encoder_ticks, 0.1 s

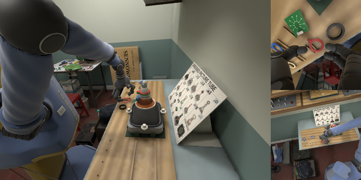R joints 143 27 -120 127 -47 30 -9, 575 -3 48, 6 20 -98, -92 -38 -13, 50, tips 0 -36 160, 15 36 162, -15 36 162. Torso joints 329. Base. Camera 546 -787 522, 12 87 -48, 98 -18 -8
3680,2356,684,3490,1512,2390,1941,50,0,-36,160,15,36,162,-15,36,162,329,0,0,2048

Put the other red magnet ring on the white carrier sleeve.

3676,2354,683,3491,1513,2386,1942,50,0,-37,161,15,36,161,-15,36,161,329,0,0,2048
